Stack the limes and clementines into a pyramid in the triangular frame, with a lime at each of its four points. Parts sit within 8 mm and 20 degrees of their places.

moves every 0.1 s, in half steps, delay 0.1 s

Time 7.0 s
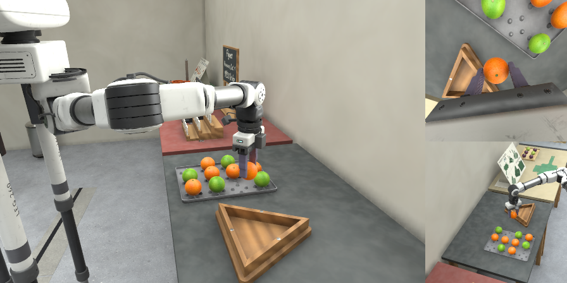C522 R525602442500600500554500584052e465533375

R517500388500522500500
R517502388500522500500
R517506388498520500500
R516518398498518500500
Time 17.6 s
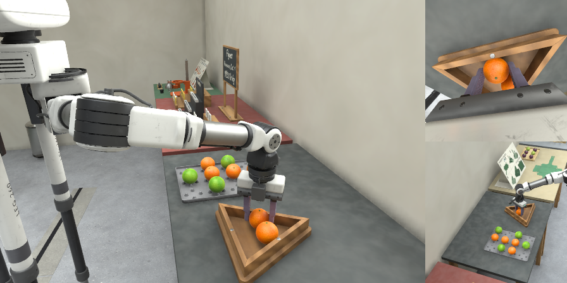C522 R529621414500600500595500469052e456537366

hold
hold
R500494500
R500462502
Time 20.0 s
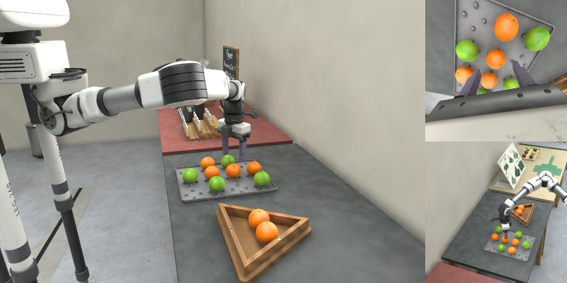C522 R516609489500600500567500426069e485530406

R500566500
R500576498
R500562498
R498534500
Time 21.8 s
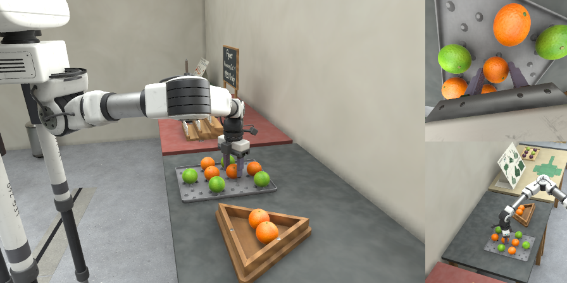C522 R516624489500600500568500426052e487537407

R501410484500508500500
R501404464500514500500
R503424432500518500500
R502454404500518500500
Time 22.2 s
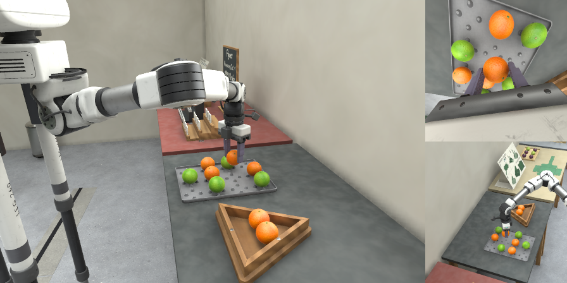C522 R516607485500600500564500423052e483528403

R503478389500520502500
R503488385500520502500
R503494385500520500500e443522416
R503496383498518500500e441530418
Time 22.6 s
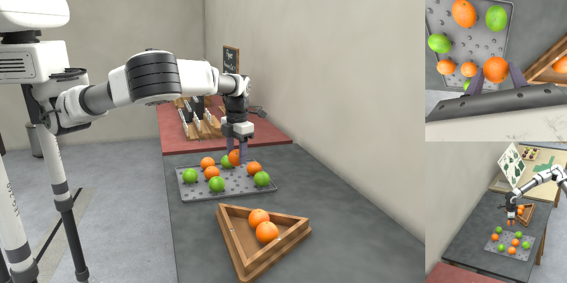C522 R517601463500600500552500415052e472523387

R505496383498518500500
R503494385500520500500
R503494385500520500500
R503494383500518500500
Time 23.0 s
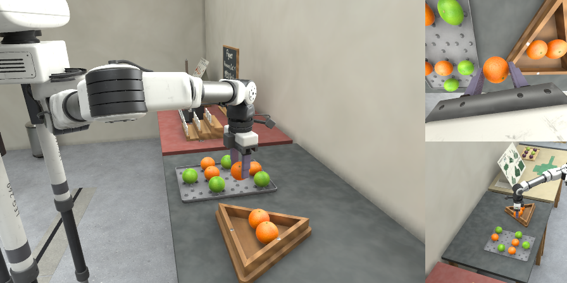C522 R518600439500600500539500408052e459527371

R503498385498520502500
R503504389498520502500
R504522405500516500500
R502536428500510500500
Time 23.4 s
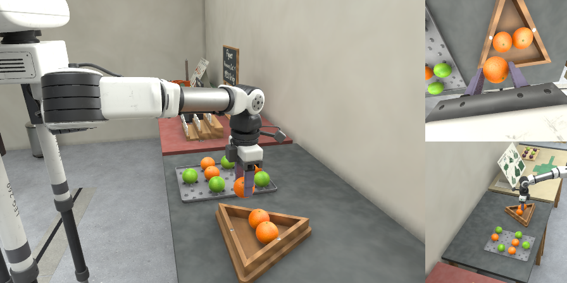C522 R519600412500600500524500403052e444528361

R501528460500506500500
hold
hold
hold
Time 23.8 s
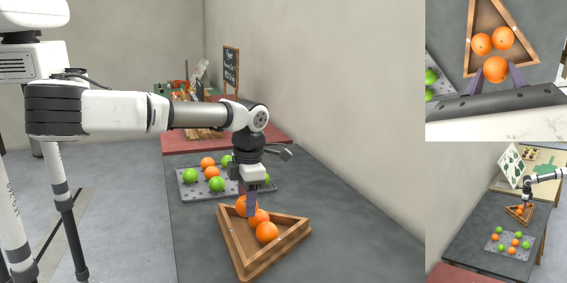C522 R519604405500600501521501402052e442530360

hold
R498526498
R498552498
R498564498
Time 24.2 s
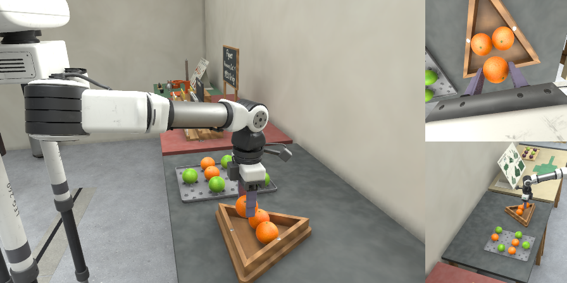C522 R519606404500600500521500402052e442531359

R498560500
R500546500
R500532500
R500516500
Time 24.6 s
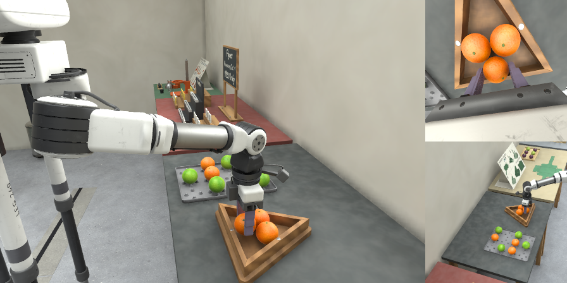C522 R519619404500600500521501402052e444537359

hold
hold
hold
R500498500500500500517
hold
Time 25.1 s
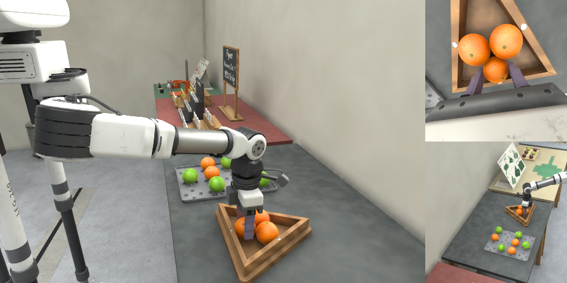C522 R519621404500600500521500402052e444538359

R500500500
hold
hold
hold
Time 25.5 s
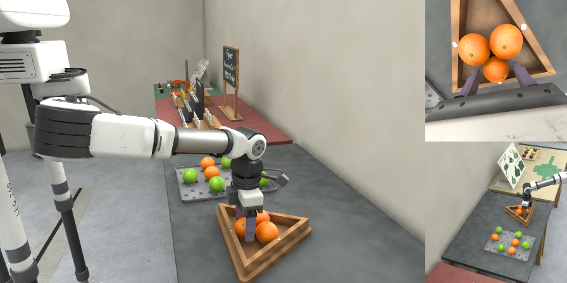C522 R519621404500600500521500402069e444538359

R500480500
R500444502
R494422521
R486420549
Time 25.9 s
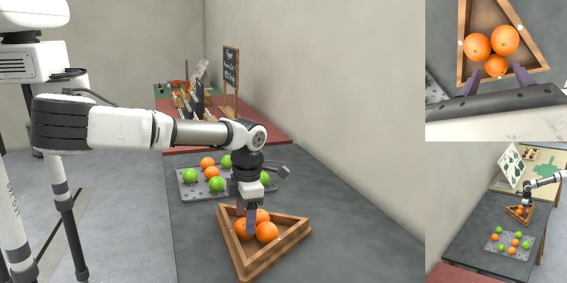C522 R519613405500600500521500402069e443535359

R478440580
R474468598
R468490607500500500500
R469498611
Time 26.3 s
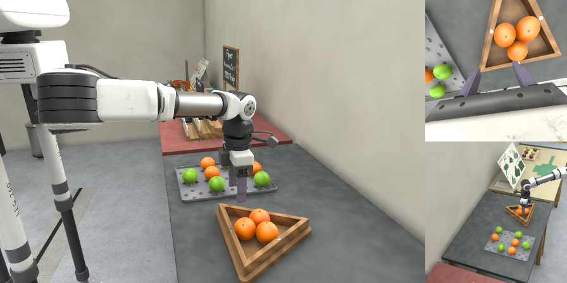C522 R513603425500600500521500402069e448526364

R469500611e551494536
R469500611e556498542
R469504611
R469510611
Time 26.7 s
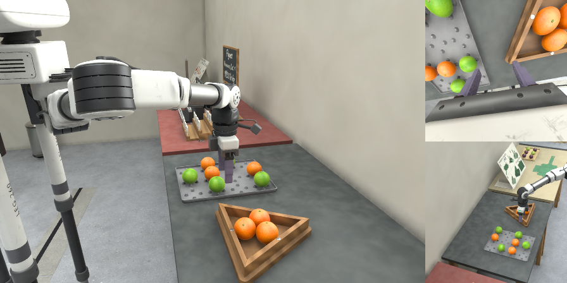C522 R506603448500600500521500402069e459525373

R474524598
R480540576
R486540547
R492522521
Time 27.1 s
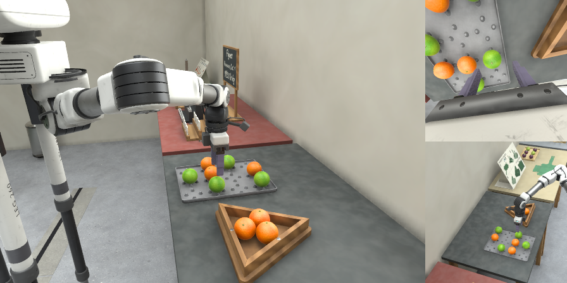C522 R501610465500600500521500402069e470527383

hold
hold
hold
R502528500
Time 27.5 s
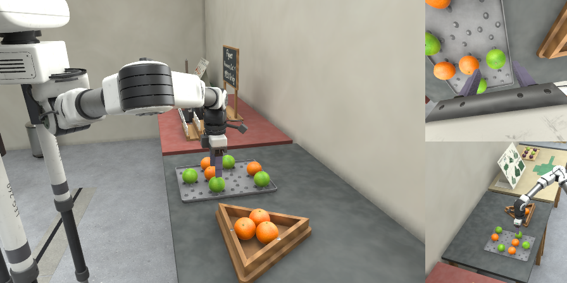C522 R501610465500600500521500402069e471527383

R504554500
R504560500
R502548500
R500526500
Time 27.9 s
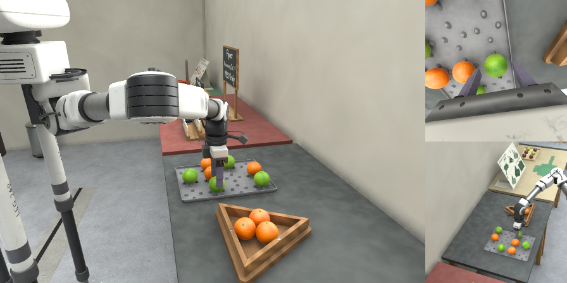C522 R501620465500600500521500402069e473531384

hold
R500500500
hold
R500500500500500500481
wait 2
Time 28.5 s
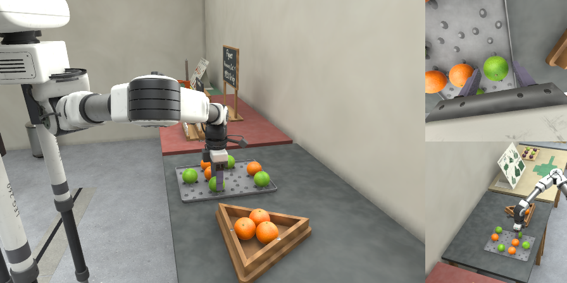C522 R501622465500600500521500402069e474533384

hold
hold
hold
R500494500
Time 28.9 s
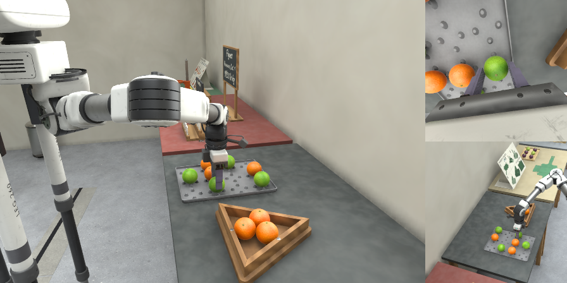C522 R501622465500600500521500402053e474533384

R500468500
R502436498
R509412487
R518404472
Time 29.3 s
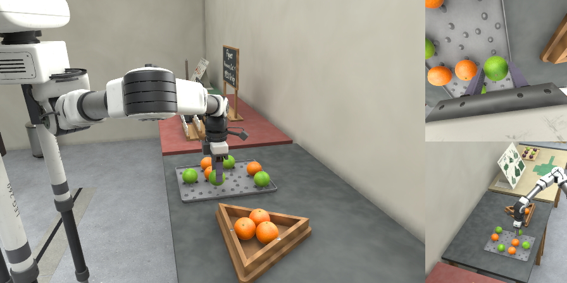C522 R502613465500600500521500402053e472530384

R538424447
R554450425
R563474413
R565486410
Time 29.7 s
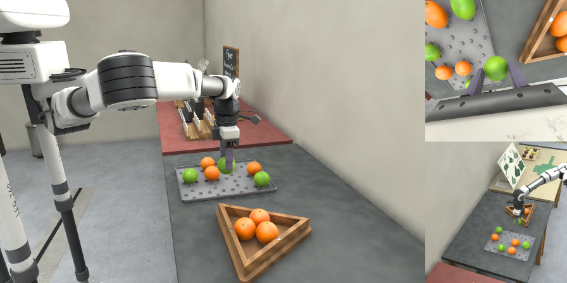C522 R512599450500600500521500402053e462523376

R565494408
R567494408
R567494408
R565494408
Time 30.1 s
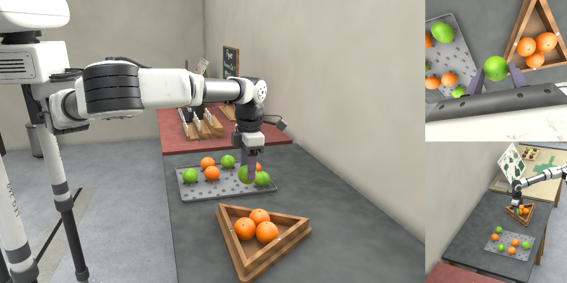C522 R525597434500600501521501402053e459525373

R565498408
R563504411
R554520425
R542534444
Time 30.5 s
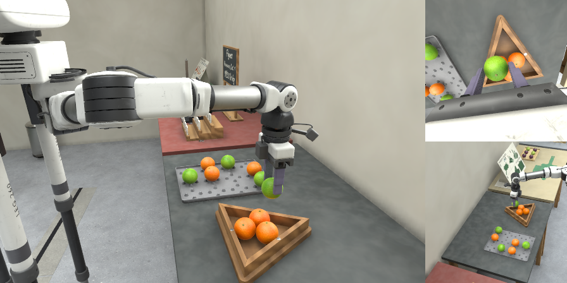C522 R538598415500600501521501402053e459529371

R524526470
R509510489
hold
hold
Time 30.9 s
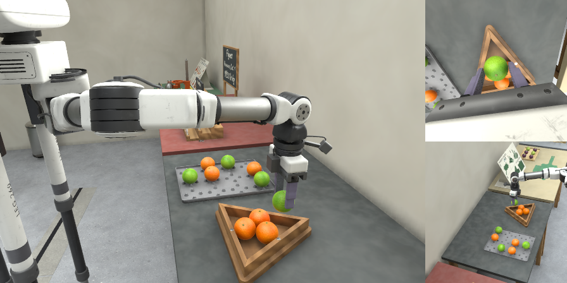C522 R543602409500600501521501402053e461533371

R498500502498500500500
hold
R500512502
R498538502
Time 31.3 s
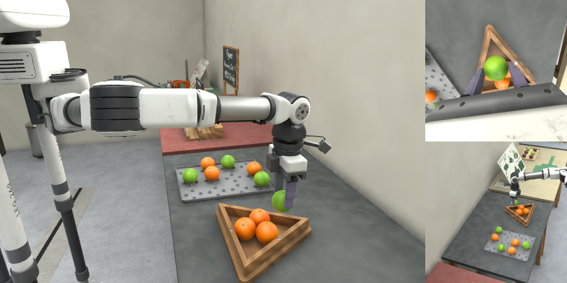C522 R543603409500600500521500402053e461533371

R498558502
R498562502
R500554500
R500540500
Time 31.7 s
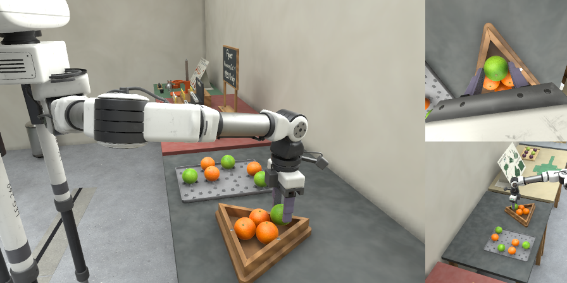C522 R542615410500600500521500402053e462539371

R500524500
hold
hold
hold
R500500500500500500517
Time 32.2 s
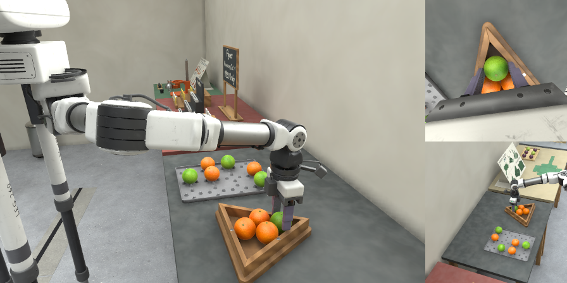C522 R542618410500600500521500402053e463541371

hold
hold
hold
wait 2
R500482502
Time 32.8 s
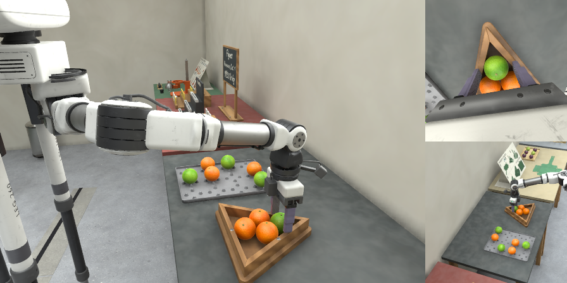C522 R542618410500600500521500402070e463541371

R498448506
R498428528500494500500
R497430560500486500500
R497450591500478500500
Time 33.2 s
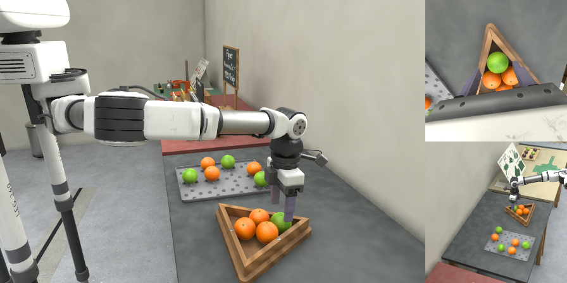C522 R542609412500600500522500402070e462536371

R498474604500474500500
R497492611500472500500
R497498613500474500500e544510545
R495500613502474500500e544510549
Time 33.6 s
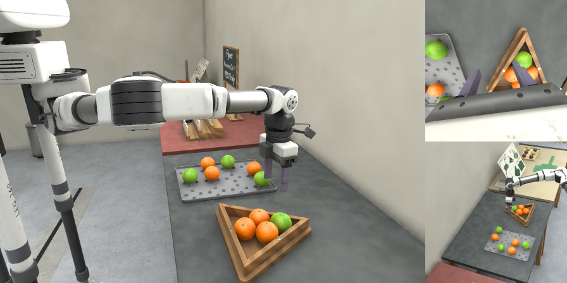C522 R541602433500600499539499408070e469532379

R495502613502474502500
R495504611500474500500
R497508611500472500500
R496522599500476500500
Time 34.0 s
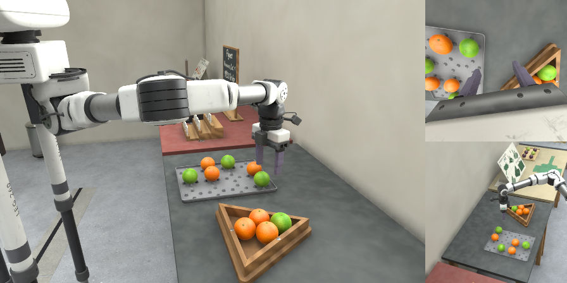C522 R540603459500600500558500419070e481534394

R498542576500482500500
R498542548500488500500
R500522522502494500500
hold
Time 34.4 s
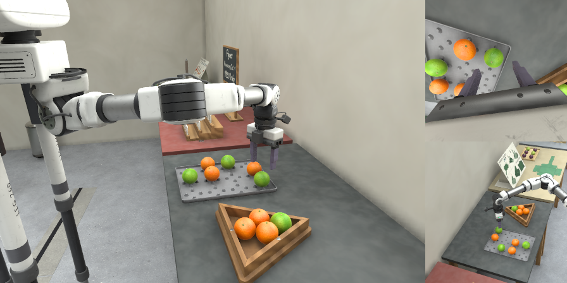C522 R539610474500600499568500426070e485538402

hold
hold
R500528500
R500554500
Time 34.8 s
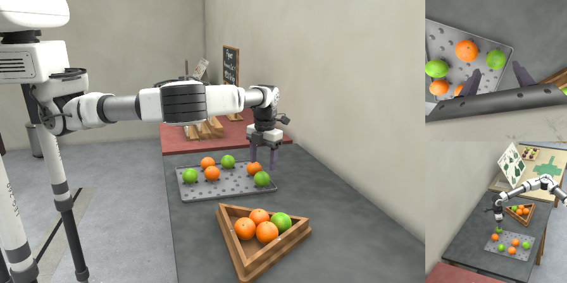C522 R539610474500600500568500426070e485539402

R500560500
R500548500
R500528500
hold
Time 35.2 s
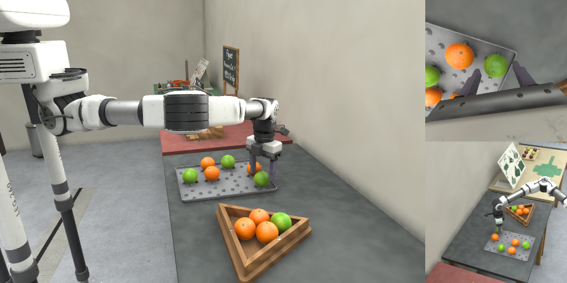C522 R539621474500600500568500426070e486544402

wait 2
R500498500500500500480
hold
R500500500
hold
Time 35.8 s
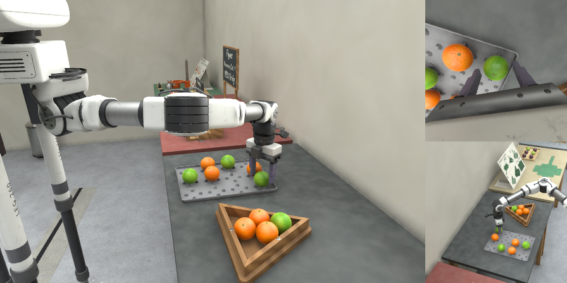C522 R539622474500600500568500426070e486545403

hold
hold
hold
hold
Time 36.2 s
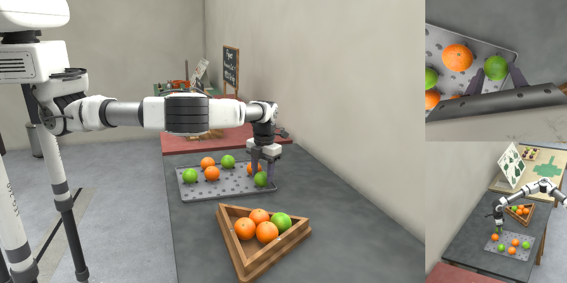C522 R539622474500600500568500426052e486545403

R500484500
R500456500
R500428494500496500500
R497410486500492500500
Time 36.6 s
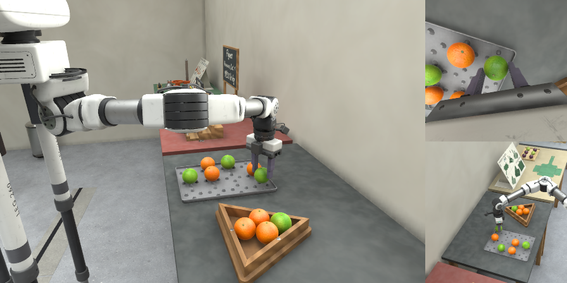C522 R539616474500600500568500427052e486543402

R493414464500488500500
R487432435500486500500
R481458413500484500500
R478478401500482502500
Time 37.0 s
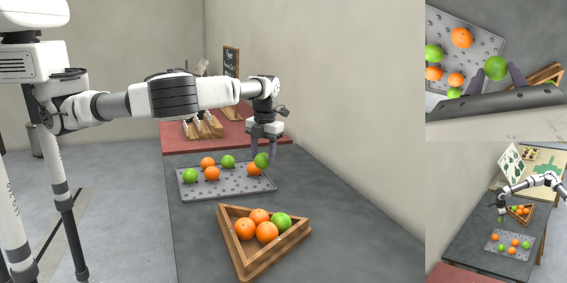C522 R537600464500600500574500433052e481534396

R478490399500482502500
R478494397498484500500
R478494397498484500500
R478494399500484500500
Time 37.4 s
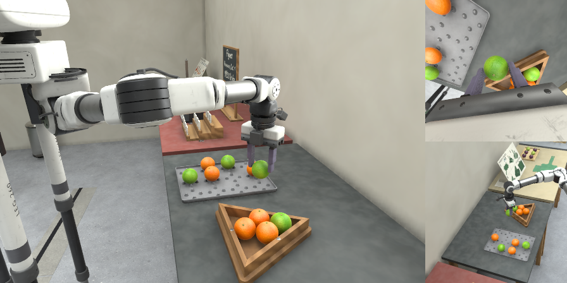C522 R533598442500600500582500443052e470532380

R478496399500484502500
R478496397500484502500
R478496397500482500500
R478494397500482500500
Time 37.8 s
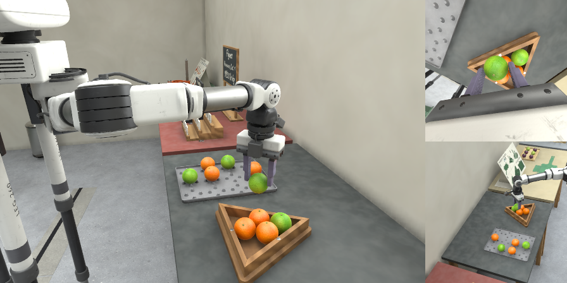C522 R528597418500600500589500455052e454532366

R478496399500484500500
R478502399500484502500
R479514409498486502500
R484530427498490500500
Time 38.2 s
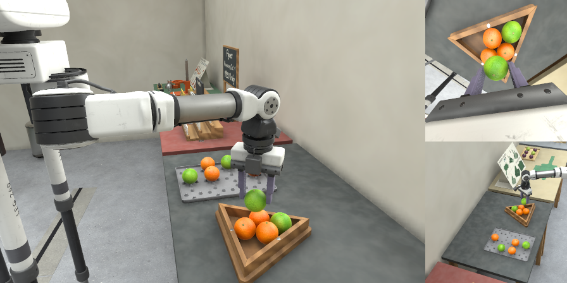C522 R524597399500600501594500465052e444533360

R490532453500492500500
R496518480500496500500
Re500510498
hold
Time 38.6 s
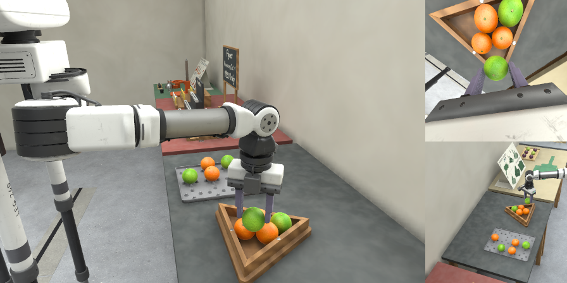C522 R522602391500600500595500469052e439536356

hold
R500498500
R500512500
R500538500
R500558500
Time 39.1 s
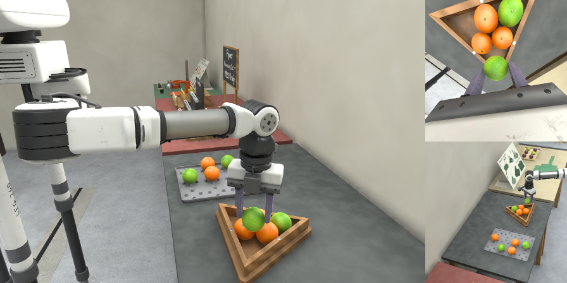C522 R522603391500600500595500469052e439537356

R500562498
R500552500
R498540500
R498524500
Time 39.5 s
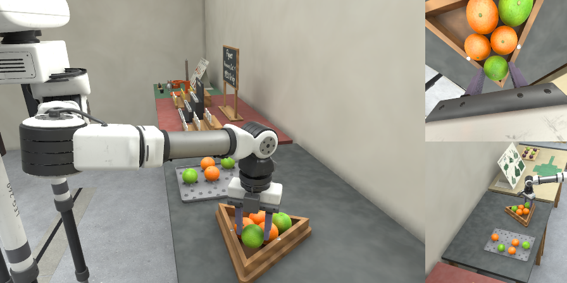C522 R522616391500600500595500469052e440544356

R500510500
hold
hold
hold
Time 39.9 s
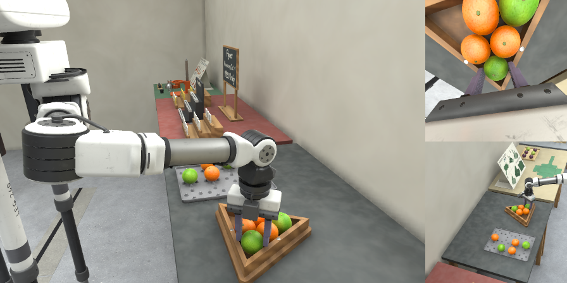C522 R522618391500600500595500469052e440545356

R500498500500500500517
hold
hold
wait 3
R498482502
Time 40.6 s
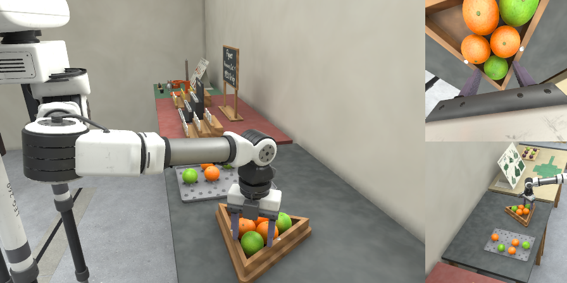C522 R522618391500600500595500469069e440545356

R496448506500498500500
R488428525500492500500
R474432556500482500500
R462452581500472500500
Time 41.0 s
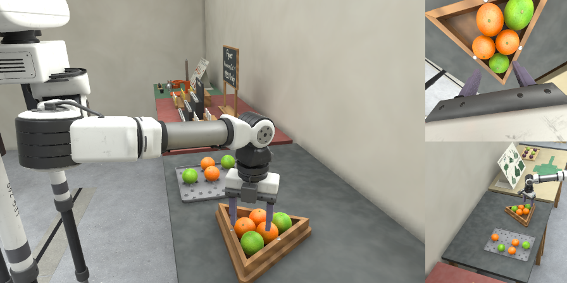C522 R519606397500600500597500475069e439538356

R455476594500468500500
R452492600500466502500
R452498602502466502500
R452500600502468500500
